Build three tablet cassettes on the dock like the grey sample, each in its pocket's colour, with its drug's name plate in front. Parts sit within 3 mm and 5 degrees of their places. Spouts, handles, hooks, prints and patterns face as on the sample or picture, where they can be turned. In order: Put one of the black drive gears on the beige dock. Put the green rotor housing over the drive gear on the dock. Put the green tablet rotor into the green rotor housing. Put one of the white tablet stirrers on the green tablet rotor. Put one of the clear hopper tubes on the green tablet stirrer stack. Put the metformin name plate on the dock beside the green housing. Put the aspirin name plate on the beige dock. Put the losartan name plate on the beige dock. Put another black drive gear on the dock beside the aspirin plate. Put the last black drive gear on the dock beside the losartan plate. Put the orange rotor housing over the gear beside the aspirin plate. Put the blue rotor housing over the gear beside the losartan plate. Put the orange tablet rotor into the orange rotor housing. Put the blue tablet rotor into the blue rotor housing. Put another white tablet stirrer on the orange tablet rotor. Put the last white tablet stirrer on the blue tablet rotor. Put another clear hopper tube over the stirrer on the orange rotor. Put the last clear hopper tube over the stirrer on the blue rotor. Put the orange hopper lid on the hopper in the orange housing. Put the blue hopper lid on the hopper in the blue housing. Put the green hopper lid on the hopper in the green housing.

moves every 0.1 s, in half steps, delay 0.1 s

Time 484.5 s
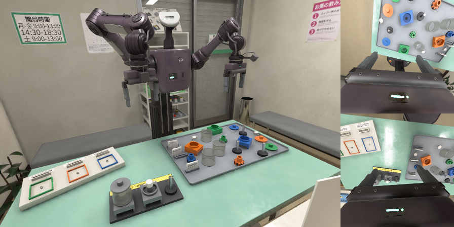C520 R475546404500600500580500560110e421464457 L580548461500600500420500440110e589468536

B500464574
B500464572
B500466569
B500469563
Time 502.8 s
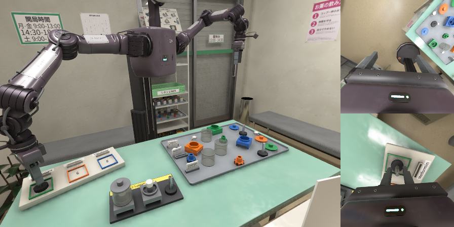C520 R381598362500600500417500556038e395487424 L607521528500600500448500415110e568444591

R499496503500500500537
hold
hold
hold
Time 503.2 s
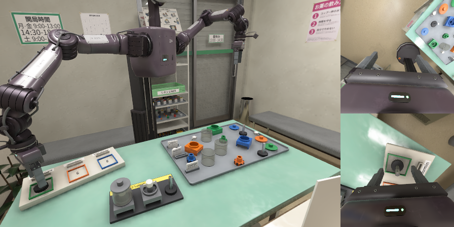C520 R381598362500600500417500556082e395487424 L607521528500600500448500415110e568444591

hold
R499492503
R499478503
R500452504
R501426506
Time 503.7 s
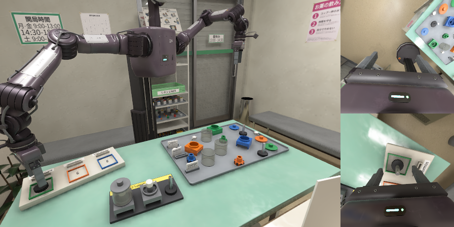C520 R381595362500600500417500556082e393485426 L607521528500600500448500415110e568444591

R518418515499498498500e479470532
R545428530499494498500e474476543
R568452542500490500500e475482544
R581482550500488500500e480492537
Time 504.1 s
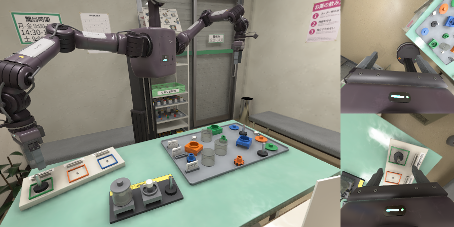C520 R386580365500600500416500555082e389480433 L607521528500600500448500415110e567444591

R591504554502486499500
R592508556502484499500
R591508554500484500500
R589508555499484498500e494508510
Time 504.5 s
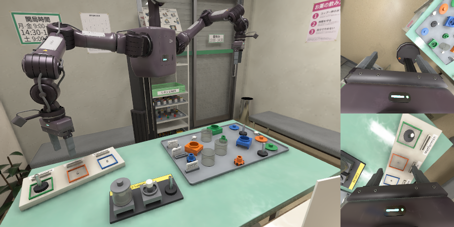C520 R405579376500600500411500545082e385478440 L607521528500600500448500415110e568444591

R590508557499482498500
R590508557500482500500
R589508555502482499500
R591508554502482499500e512512472
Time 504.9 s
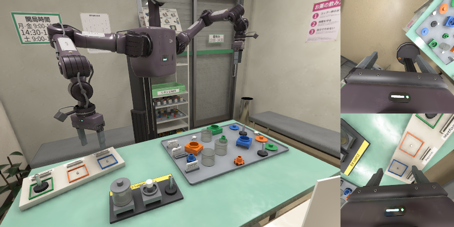C520 R427581389500600500405500532082e385479440 L607521528500600500448500415110e568444591

R591508554500482500500e517516465
R591506554500482500500e524514457
R589506555500482500500e528518452
R589508555500482500500e538518442
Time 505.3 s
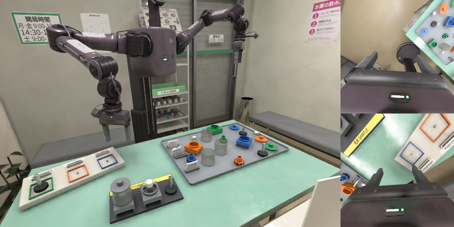C520 R445583399500600500402500520082e388481434 L607522528500600500448500415110e568444591

R589508555501482497500e550516435
R589508555501480497500e558516432
R589508555500480500500e571524427
R591506554500482500500
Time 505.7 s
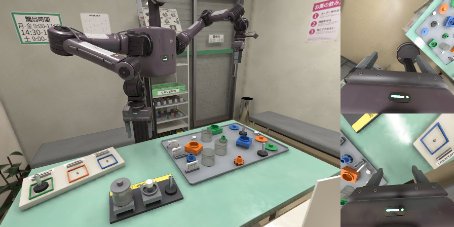C520 R465585411500600500400500505082e398485420 L607522528500600500448500415110e568444591

R591506554500482500500
R589508555500482500500
R589508555500482500500
R589508555502482499500
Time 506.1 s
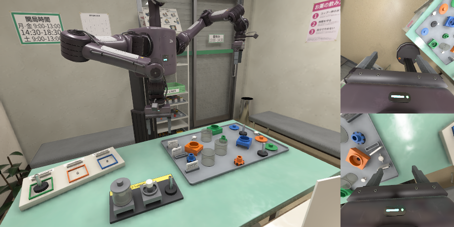C520 R485587423500600500400500491082e419491405 L607521528500600500448500415110e567444591

R589506555500482500500e624522467
R589506555499482498500e627520481
R589506555499482498500e628516494
R589508555500482500500e628506503
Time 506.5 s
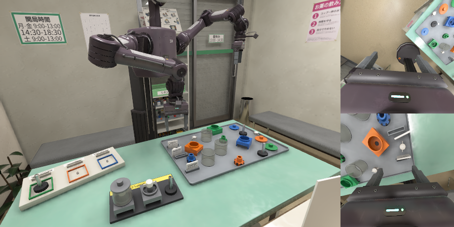C520 R505589434500600500403500478082e446496398 L607522528500600500448500415110e567444591

R589508555502484499500e628490515
R589508555502484499500e626484527
R588506554500484500500
R588506554499486498500
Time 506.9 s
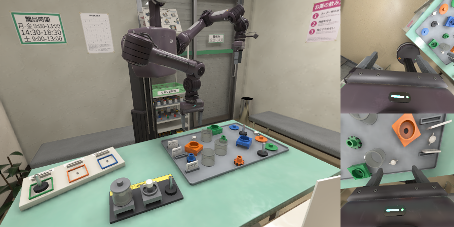C520 R528591448499600500407499464082e480496403 L607522528500600500448500415110e567444591

R588508554499488498500
R585508553500490500500
R579506550502494499500
R568504542
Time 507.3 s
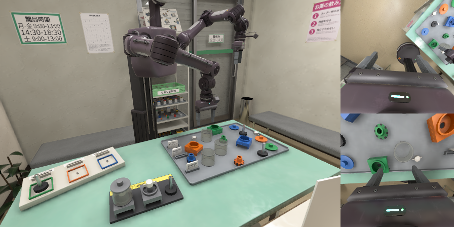C520 R548593459499600500410499456082e499498415 L607522528500600500448500415110e567444591

R549504530
R529502518499500498500
R514500508
hold
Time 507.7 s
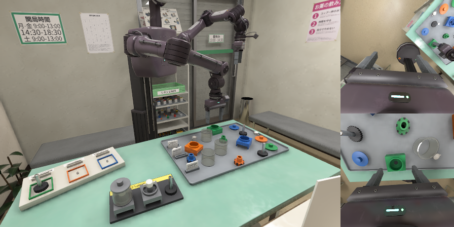C520 R558594465499600500410499456082e505499420 L607522528500600500448500415110e567444591

R498498501
hold
hold
R497500499
hold
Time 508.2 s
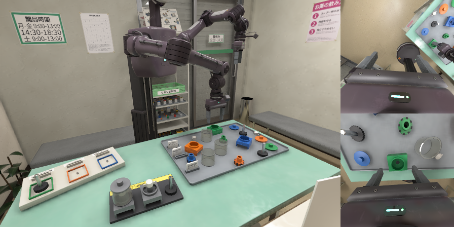C520 R558594466500600500410500456082e506500421 L607522528500600500448500415110e567444591

R495500496
R494500494
hold
hold
R497500499
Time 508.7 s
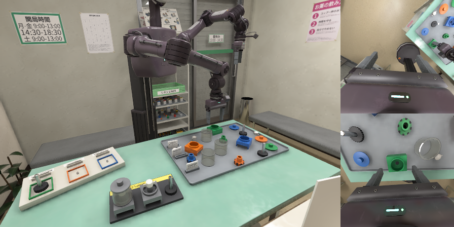C520 R558595465500600500410500456082e505500421 L607522528500600500448500415110e567444591

R497510499
R495522498
R495536498
R495546498e506516510
